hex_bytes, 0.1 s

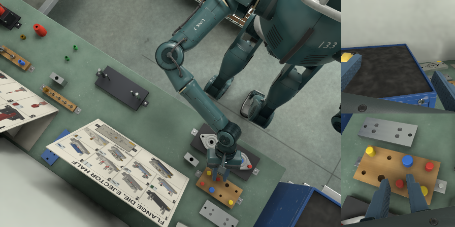R 170 1043 -38, -4 76 -65, -100 1 7, 26. L 598 785 -61, -65 7 -75, -72 25 65, 110. Base. Camera 1902, 0 98 18, 100 0 0

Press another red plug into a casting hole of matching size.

7E97F684D800800800C41800800800800800800000800800800
